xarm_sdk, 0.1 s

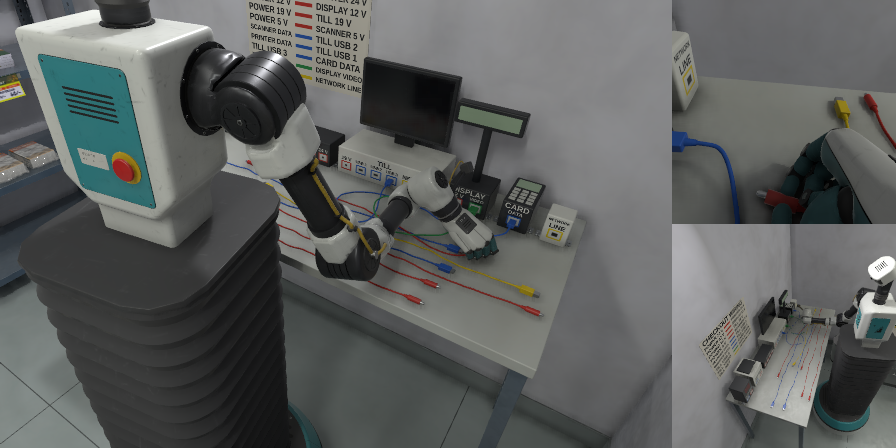R 441 -512 -4, 40 -24 -88, -50 -87 0, 0, tips 18 35 105, 19 56 107, 7 43 70, -10 40 62, -21 40 55. Base. Camera -501 -496 695, 75 29 -59, 38 -92 3
arm.set_servo_cartesian([441.3, -512.1, -4.0, 179.8, -27.8, -30.0])
arm.set_gripper_position(0)
arm.move_thumb(18.0, 34.7, 105.4)
arm.move_index(18.7, 56.1, 107.1)
arm.move_middle(6.7, 43.3, 69.8)
arm.move_ring(-9.6, 39.8, 61.5)
arm.move_little(-20.7, 39.6, 55.5)
base.move(0.0, 0.0, 0.0)

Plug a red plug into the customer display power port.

arm.set_servo_cartesian([441.5, -512.0, -4.0, 179.8, -27.8, -30.0])
arm.move_thumb(18.7, 37.8, 103.3)
arm.move_index(19.7, 52.1, 104.8)
arm.move_middle(6.7, 43.3, 66.8)
arm.move_ring(-9.7, 39.8, 58.5)
arm.move_little(-20.1, 39.7, 54.3)
base.move(0.1, -0.2, 0.0)
